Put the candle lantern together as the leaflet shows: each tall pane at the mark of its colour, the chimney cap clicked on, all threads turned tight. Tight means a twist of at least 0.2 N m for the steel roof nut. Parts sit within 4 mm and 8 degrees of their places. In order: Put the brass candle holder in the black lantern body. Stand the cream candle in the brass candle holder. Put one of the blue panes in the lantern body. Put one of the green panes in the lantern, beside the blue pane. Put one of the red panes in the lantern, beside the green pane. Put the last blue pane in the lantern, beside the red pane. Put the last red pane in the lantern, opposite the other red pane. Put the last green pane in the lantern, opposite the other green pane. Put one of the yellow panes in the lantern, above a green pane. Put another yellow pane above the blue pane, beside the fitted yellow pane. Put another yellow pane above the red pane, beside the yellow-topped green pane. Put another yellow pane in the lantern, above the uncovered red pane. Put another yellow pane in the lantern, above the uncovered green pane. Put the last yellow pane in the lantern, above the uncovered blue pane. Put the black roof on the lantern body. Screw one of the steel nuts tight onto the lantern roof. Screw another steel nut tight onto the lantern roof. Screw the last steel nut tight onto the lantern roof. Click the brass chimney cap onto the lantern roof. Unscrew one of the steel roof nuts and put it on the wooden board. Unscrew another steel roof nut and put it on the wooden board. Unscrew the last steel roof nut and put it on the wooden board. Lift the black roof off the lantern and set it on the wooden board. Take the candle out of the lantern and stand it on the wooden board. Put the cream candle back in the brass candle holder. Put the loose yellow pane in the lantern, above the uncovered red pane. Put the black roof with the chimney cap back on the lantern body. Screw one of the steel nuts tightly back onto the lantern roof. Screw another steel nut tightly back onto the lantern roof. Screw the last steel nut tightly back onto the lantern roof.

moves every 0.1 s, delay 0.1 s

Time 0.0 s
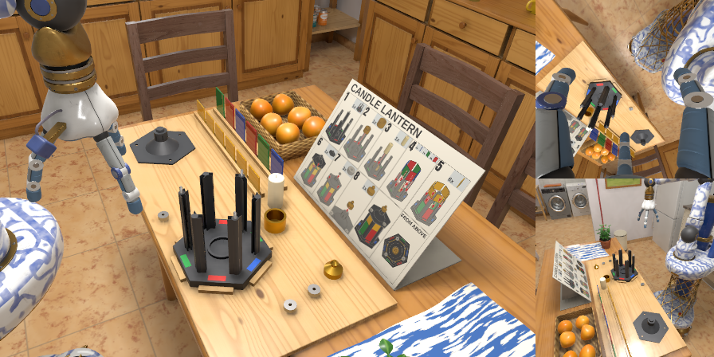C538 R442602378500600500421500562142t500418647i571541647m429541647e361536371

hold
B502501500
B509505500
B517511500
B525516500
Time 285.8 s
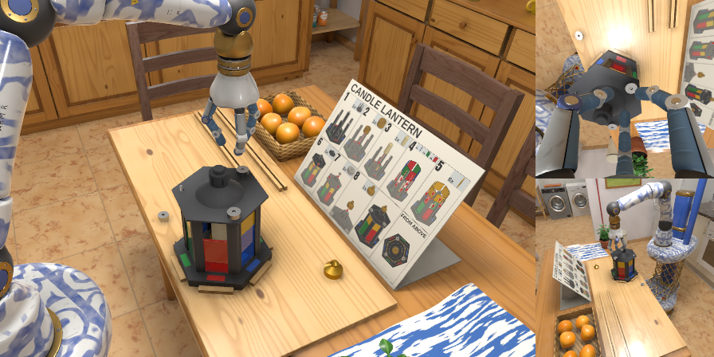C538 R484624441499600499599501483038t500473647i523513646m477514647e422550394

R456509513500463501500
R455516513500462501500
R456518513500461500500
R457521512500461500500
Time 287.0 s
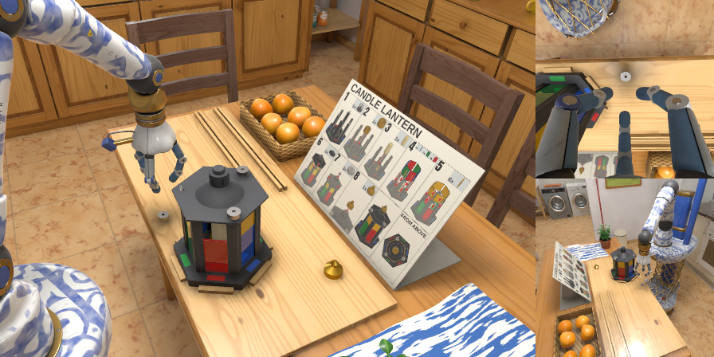C538 R442662452500600500503500600039t500472646i523513646m476514647e413549395

R500539499501493500500
R500528499
R500517500500500500500
R500507500
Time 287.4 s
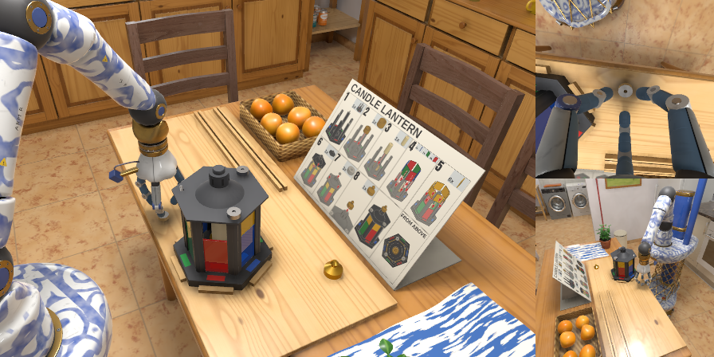C538 R442677452500600500492500600039t500472646i523513646m476514647e416555403

hold
hold
hold
hold
R500506500t500503500i498499500m503498500
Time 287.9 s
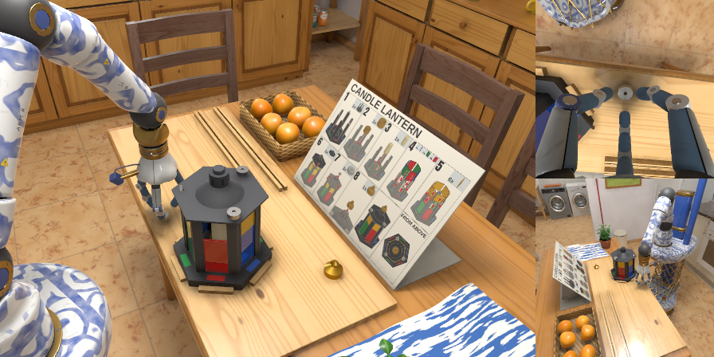C538 R442678452500600500493500600039t500472646i523513646m476514647e417557404

R499511499t500508500i493496500m508495500
R499513500t500502499i497498499m504498498
R499513500t500511495i485491493m516491492
R499508500t500503500i498499500m503498500
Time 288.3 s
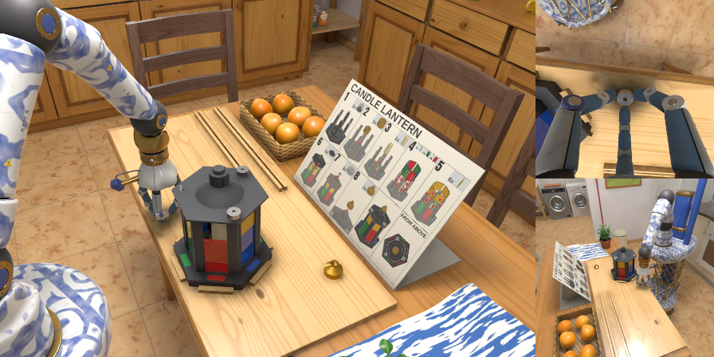C538 R442683452500600500493500600028t500477646i519511646m481511646e417559406

Rt500501502i499500502m498501502
Rt500503499i494497498m505497498
Rt500515492i479488487m521489487
Rt500520488i474485481m527485481
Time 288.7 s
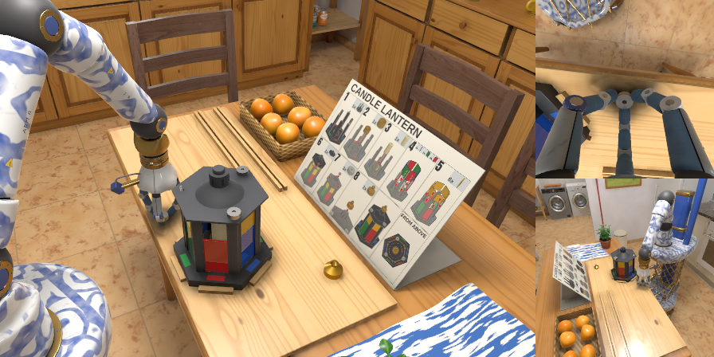C538 R442685452500600500493500600021t500480645i516509645m484509645e418560407

Rt500515492i480488487m520490488
Ri479488486
Rm520490488
R500499500t500515492i478487485m521490487
R500493500t500516491i477487484m521490486
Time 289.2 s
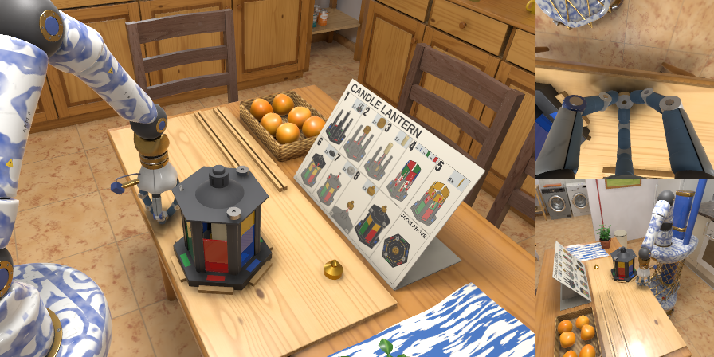C538 R442684452500600500493500600019t500482644i515508645m486507644e418560407

R500484500m522489486
R500471500500499500500t500517491i476486483m523489485
R501460500500496500500
R501454500500484500500t500519490i474485481m525488483
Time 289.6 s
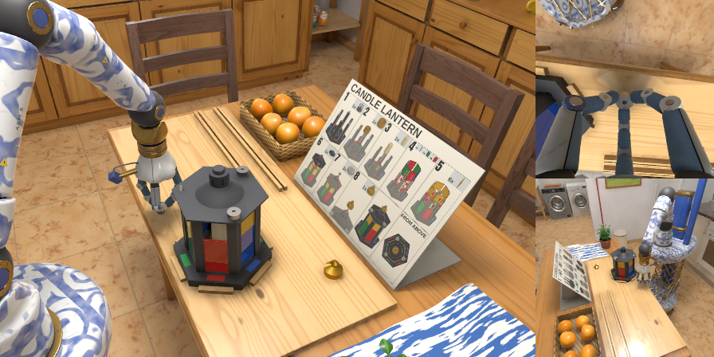C538 R441675452500600500491500600018t500482644i515509644m486507644e417556403

R501454500500471501500t500521487i471483477m528486479e498481475
R501458498500463501500
R502464497499460500500
R505466494499459500500t500520488
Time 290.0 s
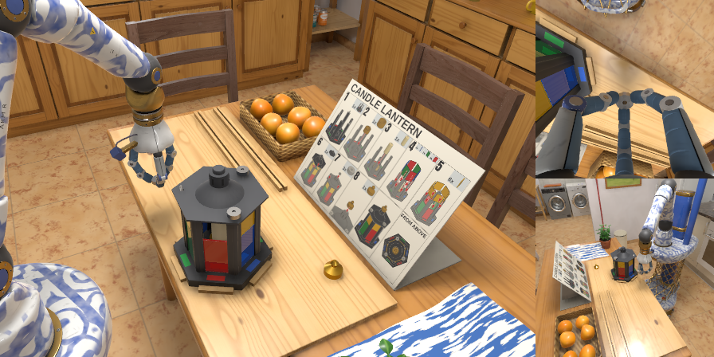C538 R442656451500600501449499586018t500482644i515509644m486507644e416547391

R506467492500459500500
R507469489500459500500
R509470486500459500500
R511473482500459501500
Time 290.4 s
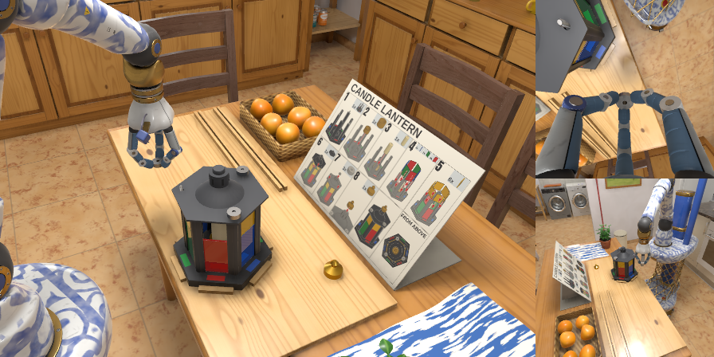C538 R445641447501600501408500539018t500483643i515509644m486507644e418542382

R513477478499459500500
R515482476499459500500
R516486474500459500500
R518492470500463500500
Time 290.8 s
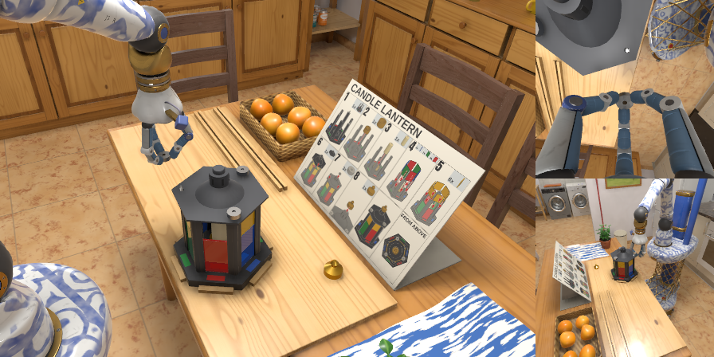C538 R451632437500600501403500477018t500483643i515509644m486507644e418538371

R518498470500470500500
R513505479499482500500t500520489i471482477m528487480
R506510489499492500500
R502508496
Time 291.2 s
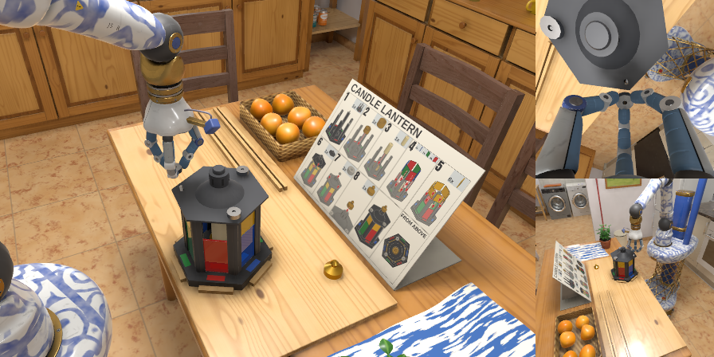C538 R458632427500600501418500443018t500483644i515509644m486507644e418536365

hold
hold
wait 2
R500501500
R502503499
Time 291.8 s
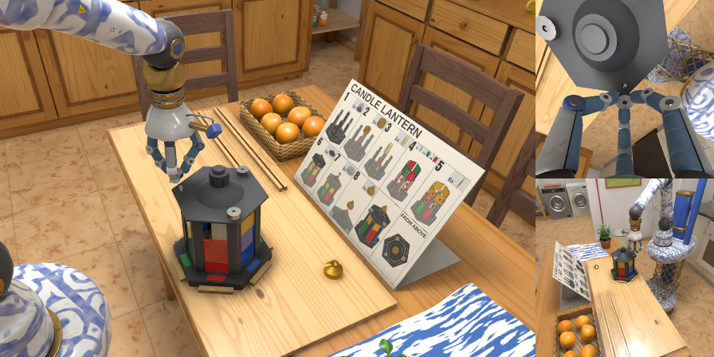C538 R458634426500600501419500442018t500482644i515508644m486507644e418537365

R503504498
R503504498
R502504498i471482476m528488480
R502504498
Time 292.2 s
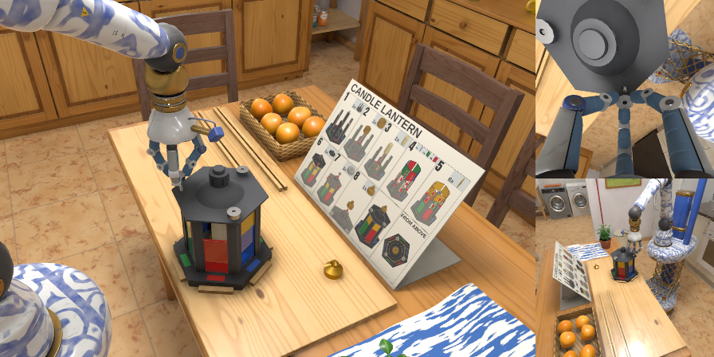C538 R459635426500600500419500442018t500482644i515508644m486507644e419537366

R503504498
R502505499
R501505500
R500505500
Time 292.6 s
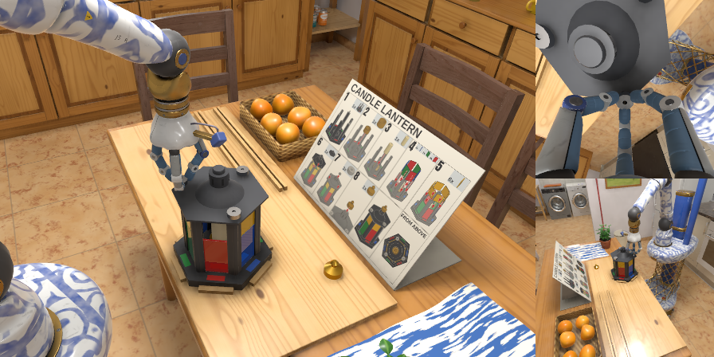C538 R460638425500600500419500442018t500482644i516508644m487508644e420537366

R500505500
R500505500
R500500500
Ri468484475m526487482
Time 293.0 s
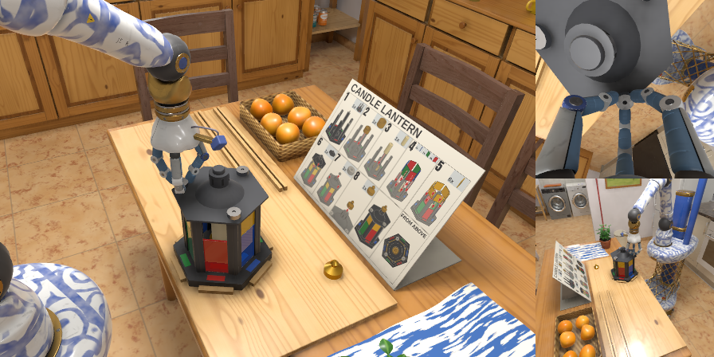C538 R460639425500600501419501442018t500482644i517507644m488508642e420537367

hold
hold
hold
hold
